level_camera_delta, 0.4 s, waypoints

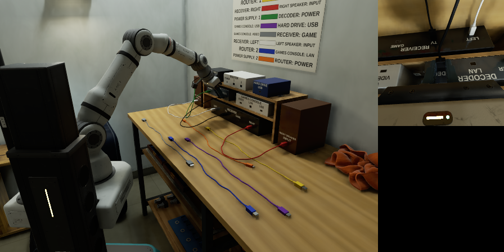R 159 350 1360, 52 82 25, -44 0 90, 19. Base. Camera 491, -1 36 93, 100 3 0

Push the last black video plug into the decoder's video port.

R510501505501500498481 B500500500
